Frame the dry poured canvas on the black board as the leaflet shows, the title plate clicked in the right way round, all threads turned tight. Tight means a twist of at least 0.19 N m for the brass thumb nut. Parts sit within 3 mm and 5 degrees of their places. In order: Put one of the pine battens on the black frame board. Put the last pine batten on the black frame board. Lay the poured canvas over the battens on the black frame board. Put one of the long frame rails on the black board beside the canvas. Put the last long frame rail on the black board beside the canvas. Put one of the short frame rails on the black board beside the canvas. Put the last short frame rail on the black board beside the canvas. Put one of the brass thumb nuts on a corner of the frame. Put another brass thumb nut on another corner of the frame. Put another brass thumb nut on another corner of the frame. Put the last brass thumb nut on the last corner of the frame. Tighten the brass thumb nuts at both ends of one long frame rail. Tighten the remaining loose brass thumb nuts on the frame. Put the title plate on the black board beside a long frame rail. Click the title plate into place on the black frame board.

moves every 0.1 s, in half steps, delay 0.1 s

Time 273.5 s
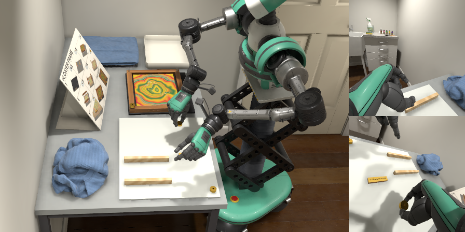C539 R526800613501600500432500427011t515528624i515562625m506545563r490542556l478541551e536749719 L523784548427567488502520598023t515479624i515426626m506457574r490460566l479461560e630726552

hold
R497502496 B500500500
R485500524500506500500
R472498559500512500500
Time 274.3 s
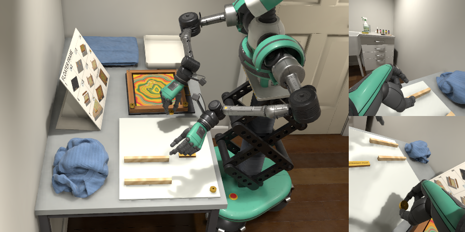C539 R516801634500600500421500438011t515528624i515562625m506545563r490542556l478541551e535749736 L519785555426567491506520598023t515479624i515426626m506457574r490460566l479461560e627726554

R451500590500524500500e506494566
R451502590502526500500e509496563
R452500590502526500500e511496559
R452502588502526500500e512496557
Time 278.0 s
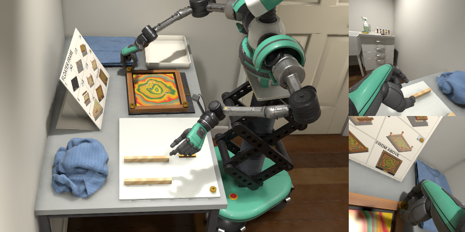C539 R464809725504600497403504522011t515528624i515562625m506545563r490542556l478541551e549746779 L519785555426567491506520598023t515479624i515426626m506457574r490460566l479461560e627726554

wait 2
Rt501509498i501492498r500501500l500501500
Rt500503499i500497499
Rt500499500i500501500r500499500l500499500
Rt500499500i500501500r500499500l500499500
Rt500498500i500502500
Rt500498500i500502500
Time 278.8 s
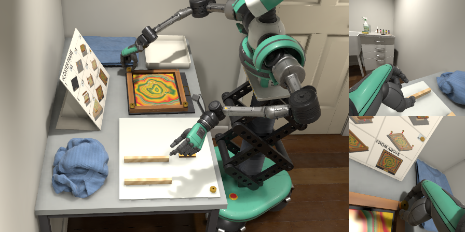C539 R464810725503600497403504522014t515526624i515565626m506545563r490542556l478541551e549747779 L519785555426567491506520598023t515479624i515426626m506457574r490460566l479461560e627726554

Rt500494500i500507500m500500502r500500501l501500501
Ri500507500r500498503l501498503
Rm500499504r500499505l501499505
Rt500499500m500500506
Ri500501500m500500506r500500503l500500502
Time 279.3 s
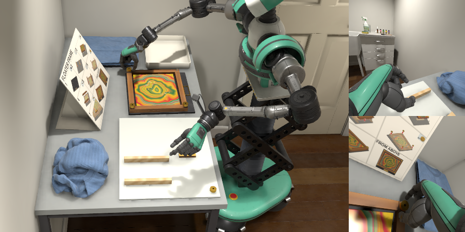C539 R464810725504600497403504522023t515521624i515572626m506545566r490540559l479539554e549747779 L519785555426567491506520598023t515479624i515426626m506457574r490460566l479461560e627726554

Rm500500505r500500502l500500502
Rm500499504r500500502
Rr500500502
Rr500500502l500500502
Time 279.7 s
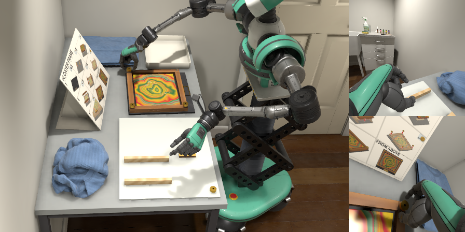C539 R464810725504600497403504522023t515521624i515573626m506544572r490540562l478539557e549747779 L519785555426567491506520598023t515479624i515426626m506457574r490460566l479461560e627726554

Rr500500502
Rr500500502
Rl501500501
hold
R502494502 L504500499500500498500
R505476509496504503500 L521508489501508490500
R509456519493510505500e516480528 L539516478501516480500
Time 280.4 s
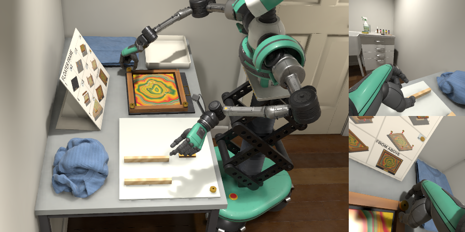C539 R464809725504600497403504522023t515521624i515573626m506544574r490540566l479539560e549746779 L519785555427567491506520598023t515479624i515426626m506457574r490460566l479461560e627726554

R514454526487516510500 L549518475502520475500
R517462530484522516500 L547520477502522473500
R519472532483524519500 L543520478500522472500
R517476532481526519500 L541520478498520472500
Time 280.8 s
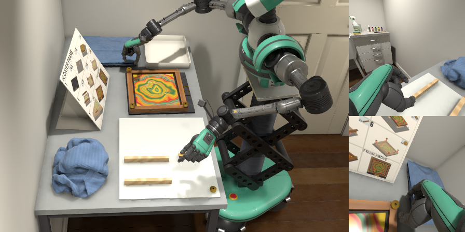C539 R466802729497599490405500531023t515521624i515573626m506544574r490540566l479539560e554743787 L527789551437577500520516597023t515479624i515426626m506457574r490460566l479461560e635715557

R517480530483526519500 L539518478498520472500
R517480530485524520500 L540518480496522472500
R516480528485524522500 L540518480494522473500
R516482528487526524500 L538518480494520473500
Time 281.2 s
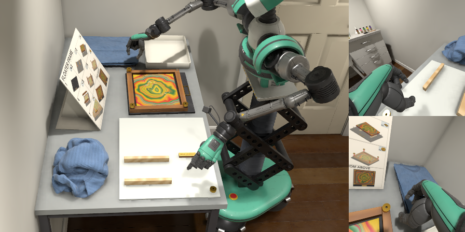C539 R469796735479596479413492549023t515521624i515573626m506544574r490540566l479539560e563743794 L537794546455589508538511592023t515479624i515426626m506457574r490460566l479461560e639706560

R516484528489526524500 L538518480494520473500
R516484528489526524500 L538520480492522475500
R518482528489526524500 L538526482490522475500
R518482528492526525500 L540530480488520475500
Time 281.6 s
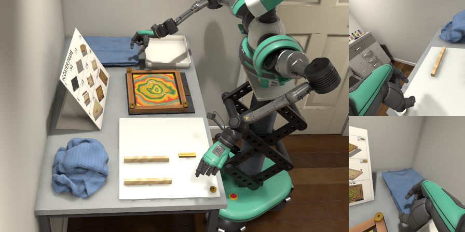C539 R472791742456586477429482568023t515521624i515573626m506544574r490540566l479539560e569742799 L548799542478597509556505583023t515479624i515426626m506457574r490460566l479461560e636699562

R518482528494524525500 L540536482486520476500
R518482528496524525500 L538542484487520478500
R519482532498526527500 L527544488492512485500
R518482530498524525500 L515542492497504492500
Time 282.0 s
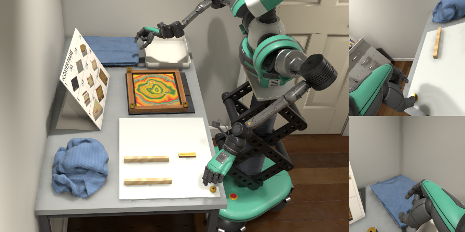C539 R476787749436575482447474581023t515521624i515573626m506544574r490540566l479539560e574742801 L557807537497600502569501573023t515479624i515426626m506457574r490460566l479461560e632697562

R511488519498514514500 L508526497
R503496508501506506500 L502508500
R500500502
hold
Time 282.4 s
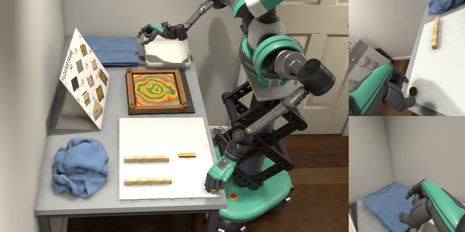C539 R478784753426566490460469586023t515521624i515573626m506544574r490540566l479539560e575743802 L559813536500600500570500571023t515479624i515426626m506457574r490460566l479461560e632700560

L500500502
L503500506
L505498509500502498500
hold
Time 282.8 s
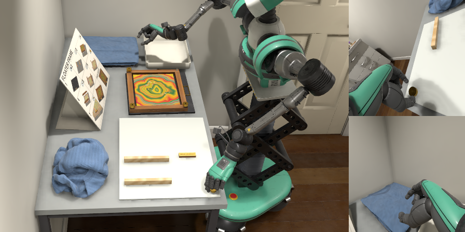C539 R478784753426566490461469586023t515521624i515573626m506544574r490540566l479539560e575743801 L559813537500600500570500571023t515479624i515426626m506457574r490460566l479461560e632700560

hold
hold
L500504500500498502500
L500508500
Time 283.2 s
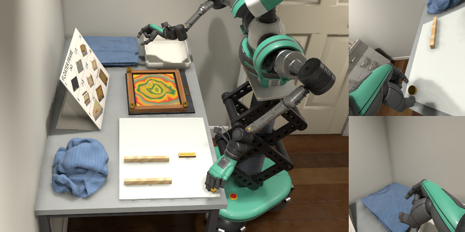C539 R478784754426566490461469586023t515521624i515573626m506544574r490540566l479539560e575743801 L560812538501600500571499571023t515479624i515426626m506457574r490460566l479461560e632700561

L500512500
L498514500
L498514500
L498512500
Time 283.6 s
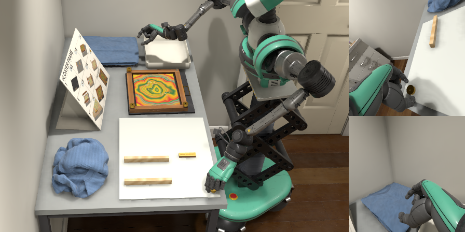C539 R478784753426566490461469586023t515521624i515573626m506544574r490540566l479539560e575743801 L560814538500600500570500571023t515479624i515426626m506457574r490460566l479461560e632703560

L500508502
hold
hold
hold
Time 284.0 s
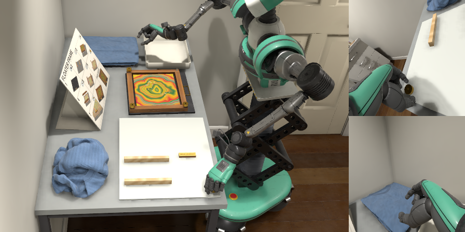C539 R478784753426566490461469586023t515521624i515573626m506544574r490540566l479539560e575743801 L559817538500600500570500571023t515479624i515426626m506457574r490460566l479461560e632704559

Lt500496500i500507499
hold
Lt500496500i500506500
Lt500496500i500504500
Li500504500
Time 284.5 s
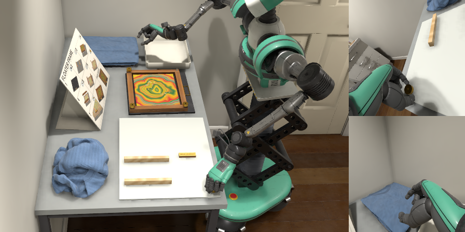C539 R478784753426566490461469586023t515521624i515573626m506544574r490540566l479539560e575743801 L559817538500600500570500571014t515475624i515433625m506457574r490460566l479461560e632704559

Lt500496500i500505500
Lt499496500i500505500
Lt500497499i500503499
Lt500493498i501506498m500500497r500500498l500500498
Lt501490497i501509497r500500497
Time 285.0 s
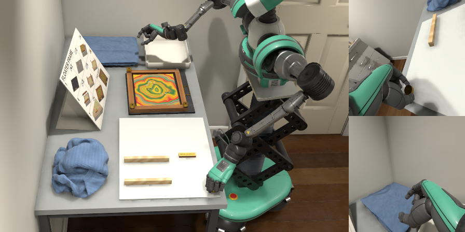C539 R478784753426566490461469586023t515521624i515573626m506544574r490540566l479539560e575743801 L559817538500600500570500571012t515473624i515436626m507457574r490460566l479461560e632704559

Lm500500497r500500497l501500497
Lt501490498i502510497m500500497r500500497
Lt501490498i502511497m500500497r500500497l501500498
Lm500500497r500500497l500500498
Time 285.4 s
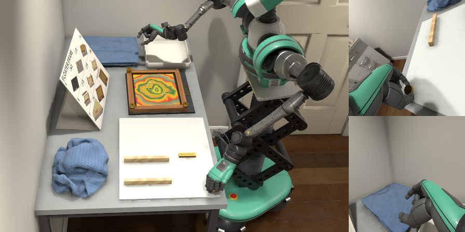C539 R478784753426566490461469586023t515521624i515573626m506544574r490540566l479539560e575743801 L559817538500600500570500571010t515472624i515437625m507456570r490460562l479461556e632704559

Lm500500497r500500497l500500498
Lt501491498i501508498m500500497l500500498
Lt501495499i500505499m500500497r500499498l500499498
Li500504499m500499498
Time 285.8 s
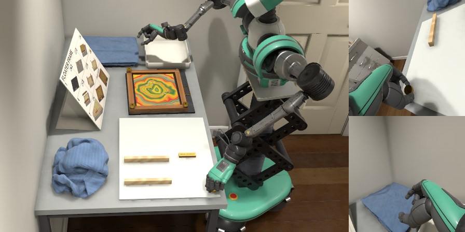C539 R478784753426566490461469586023t515521624i515573626m506544574r490540566l479539560e575743801 L559817538500600500570500571010t515472624i516437625m507456567r490460559l479461554e632704559

Lm500499500r499498500
Ll500500501
hold
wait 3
Li501506498
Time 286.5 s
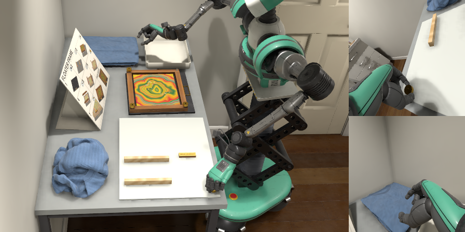C539 R478784753426566490461469586023t515521624i515573626m506544574r490540566l479539560e575743801 L559817538500600500570500571011t516472624i515436625m507455566r490458559l478460554e632704559

Lt500494499i501507498
Ll500499499
Lr500500499
Lm500500499
hold
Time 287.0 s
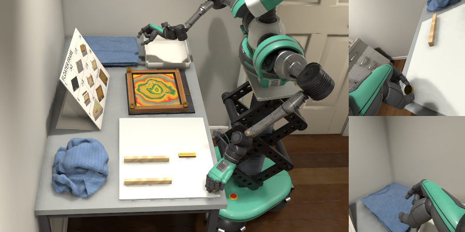C539 R478784753426566490461469586023t515521624i515573626m506544574r490540566l479539560e575743801 L559817538500600500570500571011t515472624i515436625m507455566r490458559l478459553e632704559

hold
R512500529496502499500 L497468505
R525500561492506497500 L490440516498502500500e497446523
R536500584488510498500 L476436544498508500500t501493498
R542500593486512498500 L462452572500514500500t501492498i501507498r500499499l501500499
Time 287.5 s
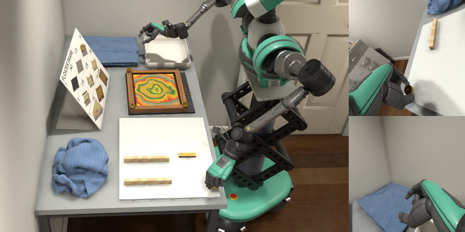C539 R479784757426567490461471587023t515521624i515573626m506544574r490540566l479539560e580740804 L559812538500600500570500571011t515472624i515437625m507455565r490458558l478459553e632699561

R539500589488512498500 L452472586502516500500t500491498i501509498m500500499
R533500576490510499500 L449488590502516500500t500490498i501510498r500499498
R519500544 L449498590500518500500t501489497i502511497m500500498
R506500513 L449500590500518500500l500499499
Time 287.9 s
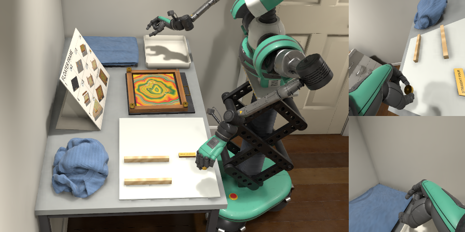C539 R488784779426566490470480593023t515521624i515573626m506544574r490540566l479539560e594729809 L548803557500600500578500563011t515472624i515437625m507455564r490457557l479459552e629697562

L447500591500518500500e472562474
L447500593500520500500t500493499i500507499
L450500586500518500500t500494499i500505499m500500502r500500501l500501501
L455500577502516502500m500500503r500501502l501501502
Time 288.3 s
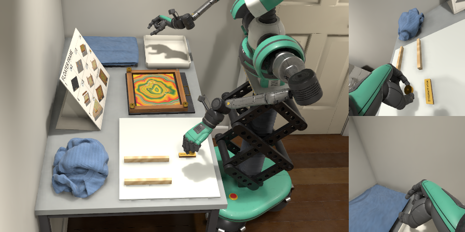C539 R489784780426566490470481593023t515521624i515573626m506544574r490540566l479539560e595728809 L538804574500600499585500552010t515472624i516437625m507455563r490457556l478458551e623711556

L456500575502518502500t501494499e496676501
L452500584500520500500i501507498m499500502r500501502l501501502e475690524
L447500593500520500500t501493499i501508498r500500501
L443500597500522502500t501492498i501509498l500500499
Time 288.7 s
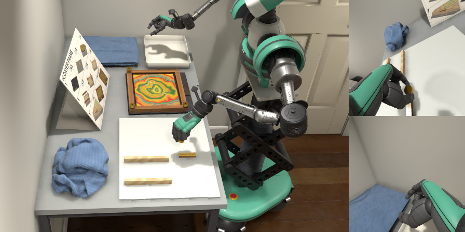C539 R489784780426566490470481593023t515521624i515573626m506544574r490540566l479539560e595728809 L527804594501600500592500539011t515472625i515436626m507456565r490458558l479459553e620748556

L445500597500522502500t501494498i501506498l500500499
L447500597500522500500
L449498596500522500500i501507498l500500501
L451498596502522502500t500494499i501506499
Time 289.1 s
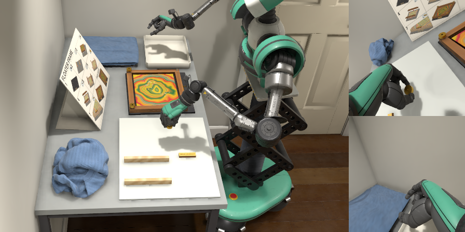C539 R489784780426566490470481593023t515521624i515573626m506544574r490540566l479539560e595728809 L514804615501600499597500523011t516472624i515437625m506456566r490458559l478459553e604770568

L460500599502524502500t500493499i501507499
L470500601500522500500t500491498i501508498m500500499r500500499l501500500
L481500602500522500500i501510497r500499498l500499499
L491500604502522502500t501492498i501509497m500500498l500499498
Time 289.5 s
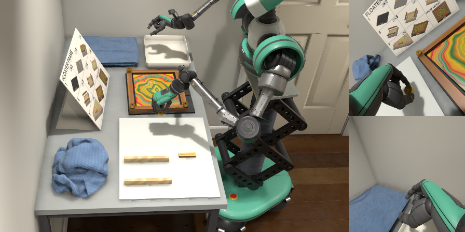C539 R489784780426566490470481593023t515521624i515573626m506544574r490540566l479539560e595728809 L506804633501600499600499508011t515472624i515436626m506456566r490458559l478459554e589777581

L503500605502522502500t501493499i501507498m500500499r500500499l500500499e463510550
L515500605500522502500t501494499i501505499e466508547
L523498604500520500500t501493499m500500501r500501501l501501501
L527500603500520500500m500500502
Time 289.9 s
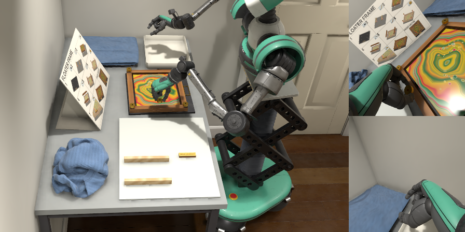C539 R489784780426566490470481593023t515521624i515573626m506544574r490540566l479539560e595728809 L505804659500600499599500489011t515472625i516437626m506456564r490458557l478459552e580780592

L529500603502522500500t500494498r500500501
L529500603502522500500i500507498r500500501l500500501
L529498601500520500500
L529498601500518500500
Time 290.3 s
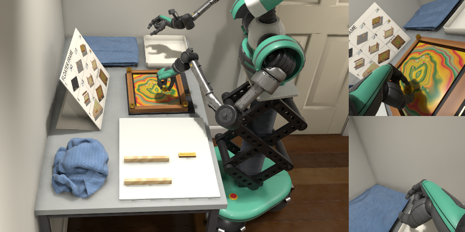C539 R489785780426566490470481593023t515521624i515573626m506544574r490540566l479539560e595728809 L511805682501600499596499474011t515472624i515436626m506456566r490458559l479460553e574782605

L529500603502518500500
L529500603502520500500e481494563
L529500601500518502500e481490565
L529500601500518502500t501492499i501508498e482486567
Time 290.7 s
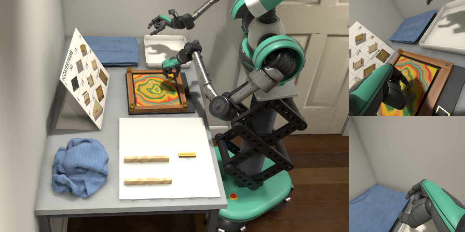C539 R489785780426566490470481593023t515521624i515573626m506544574r490540566l479539560e595728809 L516805702501600499592499462011t515472624i515437626m506456566r490458559l478459554e570782620

L526500597502516500500t501491498i501509497m500500499r500499499l500499499e474472558
L525502587502514500500t502490498i502510497m500500498r500499498l500499498e466460547
L520508570502510500500t502489497i502511497e471460535
L515514548502508500500t502487497i502511497m500499498r499500498e479468525
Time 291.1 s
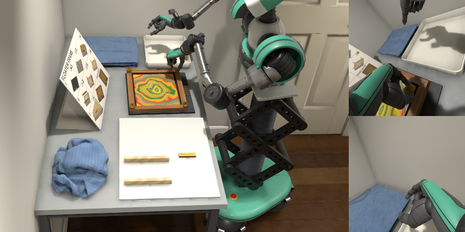C539 R489784780426566490470481593023t515521624i515573626m506544574r490540566l479539560e595728809 L523805725500600499586499449010t515472624i515437625m506456565r490457558l478459553e564776633

L508512527t501488497l500500499e488480514
L503506510i501512496r500499499
Lt500490498i501510497
Lt500494498i501507498
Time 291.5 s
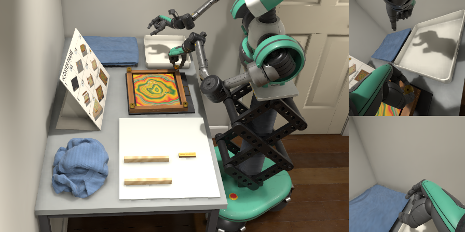C539 R489785780426566490470481593023t515521624i515573626m506544574r490540566l479539560e595728809 L524808733500600499584500446010t516471624i516437625m506455563r490457556l478458551e561772636

Lt500495499i501505499m500501502r500501501l501500501
Lr500501502l501501502
Lm500501503
L503498504498500498500r500501502e493490505
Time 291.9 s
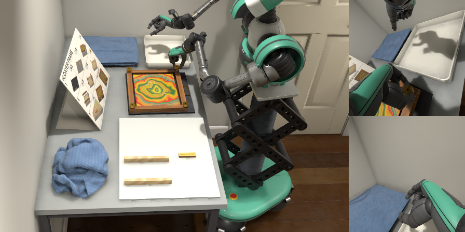C539 R489785780426566490470481593023t515521624i515573626m506544574r490540566l479539560e595728809 L524808732500600500584500446011t515472624i516437626m506456564r490458557l478459552e561772636

L505496505496500499500e489484510
L503496504496500499500e493488507
hold
hold
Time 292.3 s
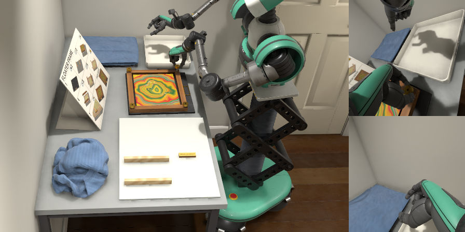C539 R489785780426566490470481593023t515521624i515573626m506544574r490540566l479539560e595728809 L525807733501600497584498446010t515472625i516437626m506456566r490459559l479460553e560770637

hold
L502500500500502502500
Le493492497
L502502500e490486497
L500504498e490486497
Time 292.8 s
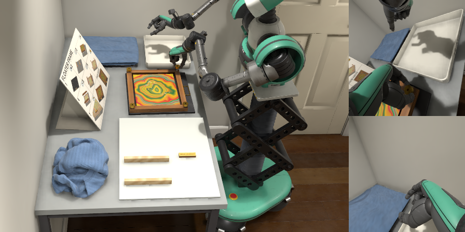C539 R489785780426566490470481593023t515521624i515573626m506544574r490540566l479539560e595728809 L525808733501600497584498446010t515472625i516437626m506456566r490459559l479460553e559769637

L500508498498500500500e492488497
L500508500e492488499
L500506502e494488499
L500508500e493488497
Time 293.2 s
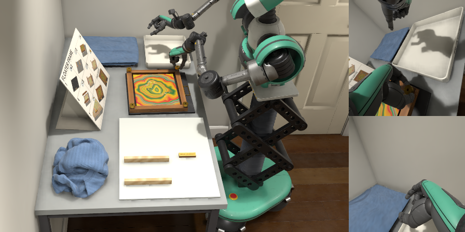C539 R489785780426566490470481593023t515521624i515573626m506544574r490540566l479539560e595728809 L525809733500600497584498446011t516472625i516437626m506456566r490459559l479460553e557766637

L500506500e495492497
Le498496498
hold
Lt500495499i501506499l500500501
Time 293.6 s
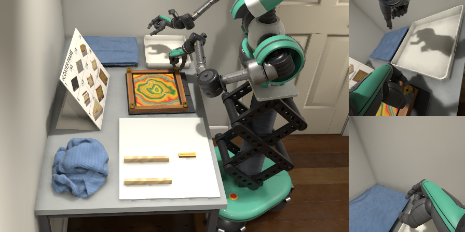C539 R489785780426566490470481593023t515521624i515573626m506544574r490540566l479539560e595728809 L525810733500600496584498446009t515471624i516437626m506456566r490459559l479460553e556764636

hold
Lt500498499i500503499
Lt500501500i499500500l500500499
Lt500501500i499499500
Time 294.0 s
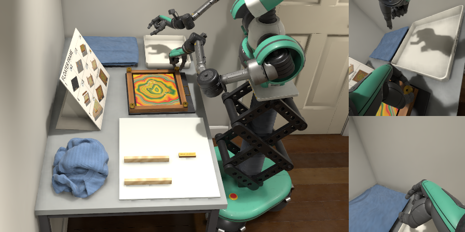C539 R489785780426566490470481593023t515521624i515573626m506544574r490540566l479539560e595728809 L525810733500600496584498446009t515471624i516437626m506456566r490459559l478460554e556764636

Lt500502500i500498500
Lt500502500i500498500
Lt500503500i500496500
Lt500507500i500492499m500500502r500500502l501501502
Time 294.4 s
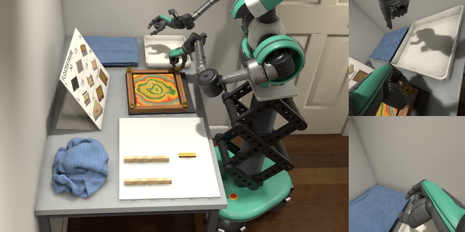C539 R489785780426566490470481593023t515521624i515573626m506544574r490540566l479539560e595728809 L525810733500600496584498446013t515473624i515435626m506456566r490459559l478460553e556764636

Lt500505500m500499504l501501504
Lm500499504l500501503
Lt500501500m500501505r500500502l500500502
Lm500501504l500500502
